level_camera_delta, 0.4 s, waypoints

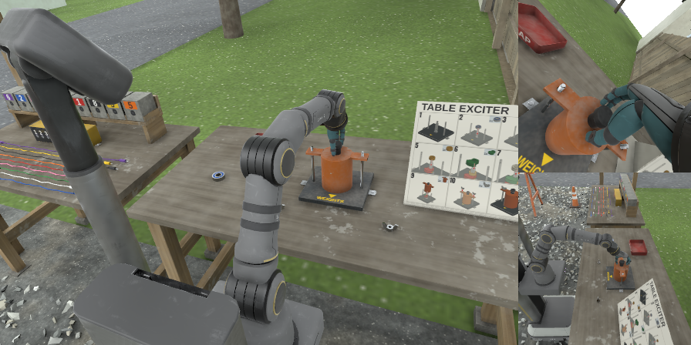R 164 556 955, 0 100 0, 42 0 91, 52, tips 13 7 104, 20 72 105, 6 72 105. Base. Camera 1532, -7 54 84, 99 13 0

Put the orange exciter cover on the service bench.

R500500500500500500489t500507500i500495500m500495500 B500500500
